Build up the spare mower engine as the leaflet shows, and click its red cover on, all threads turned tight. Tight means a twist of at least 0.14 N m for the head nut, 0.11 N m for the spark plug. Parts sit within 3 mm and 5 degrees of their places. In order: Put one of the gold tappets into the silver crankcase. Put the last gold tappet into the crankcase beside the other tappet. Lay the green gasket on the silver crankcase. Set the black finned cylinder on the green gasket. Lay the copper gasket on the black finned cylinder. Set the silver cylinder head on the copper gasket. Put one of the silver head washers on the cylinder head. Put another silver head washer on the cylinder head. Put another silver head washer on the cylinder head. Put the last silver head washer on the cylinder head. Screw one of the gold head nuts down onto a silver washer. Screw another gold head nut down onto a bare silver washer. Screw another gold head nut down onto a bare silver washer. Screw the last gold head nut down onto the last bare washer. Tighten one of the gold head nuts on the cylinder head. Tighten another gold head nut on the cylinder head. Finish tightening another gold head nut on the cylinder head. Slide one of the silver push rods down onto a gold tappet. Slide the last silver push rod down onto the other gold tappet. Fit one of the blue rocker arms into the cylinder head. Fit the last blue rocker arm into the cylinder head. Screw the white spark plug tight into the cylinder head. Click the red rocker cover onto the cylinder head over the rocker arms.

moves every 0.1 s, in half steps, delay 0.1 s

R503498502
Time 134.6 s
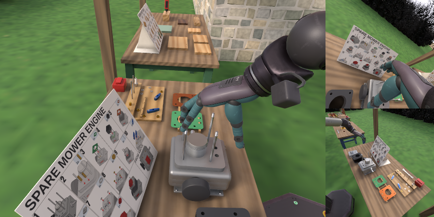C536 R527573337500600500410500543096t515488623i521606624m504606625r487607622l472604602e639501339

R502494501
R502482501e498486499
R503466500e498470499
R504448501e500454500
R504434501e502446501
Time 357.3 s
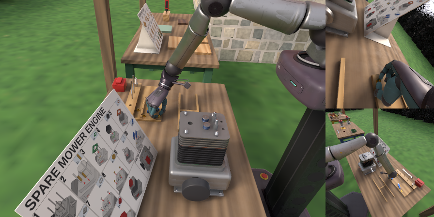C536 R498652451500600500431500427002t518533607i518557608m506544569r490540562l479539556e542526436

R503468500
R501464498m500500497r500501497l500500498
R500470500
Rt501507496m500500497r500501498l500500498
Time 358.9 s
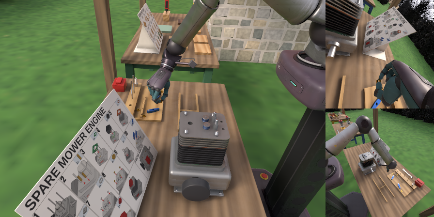C536 R501624442500600500439500421002t518533607i518557608m506545563r489543556l478541551e548504427

R544414389500464500500
R546424383498462499500
R548430380498460499500
R547434377498458499500
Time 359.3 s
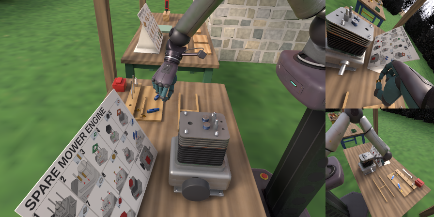C536 R507610424499600500456500410003t518533607i518557608m506545563r489543556l478541551e556490417

R549438375500458500500
R549440375500458500500
R547444381500460500500
R544452392498464499500
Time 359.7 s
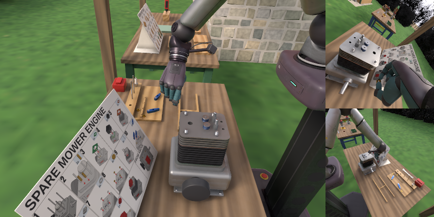C536 R514602406499600500475500403003t518533607i518557608m506545563r489543556l478541551e564481407

R534470417498472499500
R523494450
R511510478
hold
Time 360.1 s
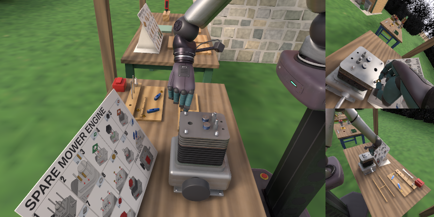C536 R520596391500600500493500400003t518533607i518557608m506545563r489543556l478541551e571476401

hold
R502500501500500500500
hold
hold
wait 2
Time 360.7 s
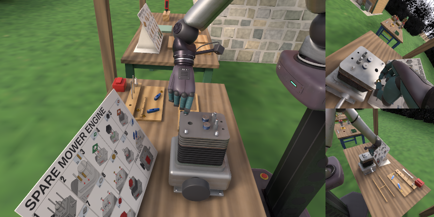C536 R520597390500600500493500400003t518533607i518557608m506545563r489543556l478541551e570477400

R502500504
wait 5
R503502502
R503504502
R503508502
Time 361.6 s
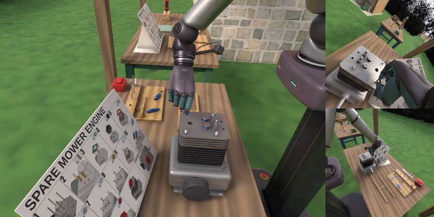C536 R520598390500600500493500400003t518533607i518557608m506545563r489543556l478541551e570477400

R503508502
R503508502
R502508504
hold
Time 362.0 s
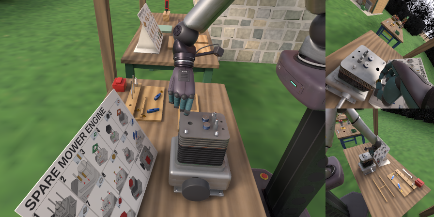C536 R520599391500600500493500400002t518533607i518557608m506545563r489543556l478541551e569478400

hold
hold
R500500503500542500500
R500500503500586500500
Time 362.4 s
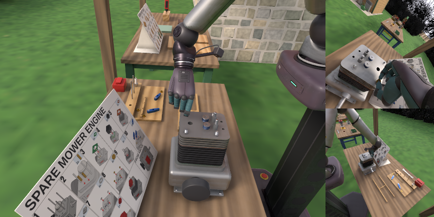C536 R520600390500600500493500400002t518534607i518557609m506545563r489543556l478541551e568479400

R499500504500620500500
R499500504500634500500
R501500506501632498500
R504500505501628498500e558476445
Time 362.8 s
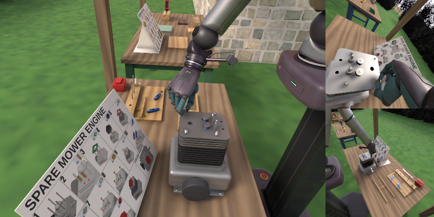C536 R519600391499600500436499423003t519533607i518556608m506545563r489543556l478541551e575473400

R505500506501626498500
R507502505501624498500
R507502505500626500500
R507502505500630500500
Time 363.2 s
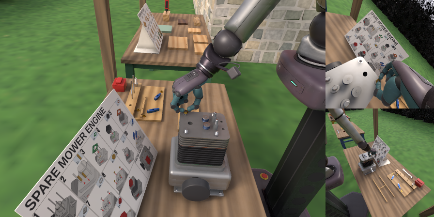C536 R520600392501600500402501483003t519533607i518556608m506545563r489543556l478541551e584470389

R508500503502634501500
R506500502502638501500e588592340
R506500499502640501500
R506500499500640503500
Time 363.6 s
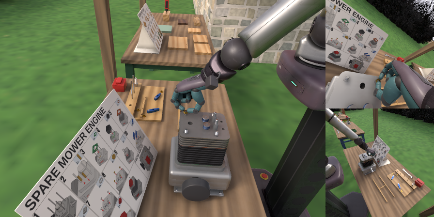C536 R520600392501600500416501554002t519533607i518556608m506545563r489543556l478541551e598479364

R504500498500640503500
R504500498502640501500
R501500498502640501500
R501500498501640498500
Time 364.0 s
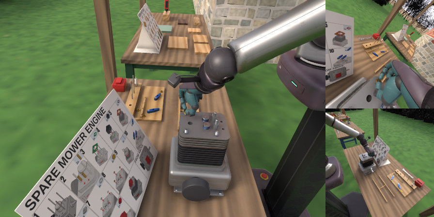C536 R521600392500600499468501595002t519533607i518556608m506545563r489543556l478541551e601494350

R501500498501640498500
R500500500501640498500
R500500500501640498500
R500500500501640498500
